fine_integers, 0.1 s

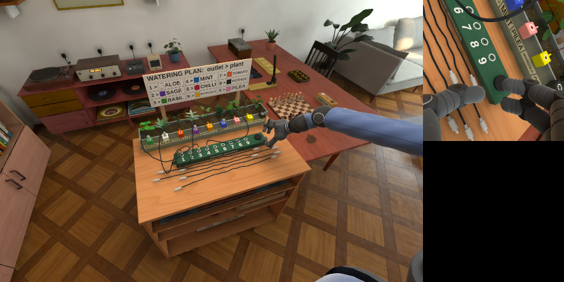R 861 -431 142, 55 31 -78, 83 -34 44, 23, tips 0 -24 159, 15 21 160, -15 22 160. Base. Camera 135 -21 920, 68 -9 -73, -14 -99 -1
86148,-43126,14201,22915,17468,10083,2260,0,-2350,15887,1517,2144,16023,-1517,2175,16014,0,0,0

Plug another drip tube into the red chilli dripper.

83212,-44786,12339,22210,18947,8183,2251,0,-2311,15806,1517,2211,16046,-1517,2260,16048,1,6,-3
